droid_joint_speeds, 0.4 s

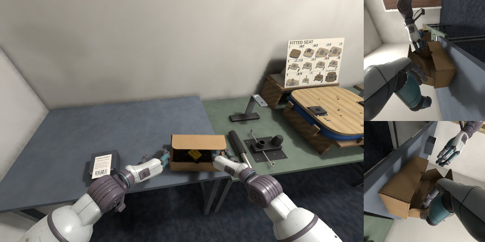R joints 7 37 -22 121 33 -17 -80, 602 -140 135, 97 -3 -25, 5 100 6, 0, tips 21 46 152, 29 63 154, 6 66 153. L joints -2 39 -17 132 18 -25 -53, 532 163 143, 89 10 -45, -20 97 -17, 47, tips 21 -24 153, 34 -92 155, 9 -92 154. Torso joints 539. Base. Head 5 44. Camera 147 8 741, 72 6 -69, 9 -100 0

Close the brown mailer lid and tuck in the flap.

[0.00, -0.01, 0.00, 0.01, -0.01, -0.01, 0.00, 1.00, 0.000, 0.000, 0.000, 0.000, 0.000, 0.000, 0.000, 0.000, 0.000, 0.39, 0.26, 0.13, 0.03, 0.96, -0.62, 0.68, 0.41, 0.000, 0.019, 0.000, 0.000, -0.018, 0.000, 0.000, -0.017, 0.000, -0.001, 0.000, 0.000, 0.000, 0.00, 0.00]
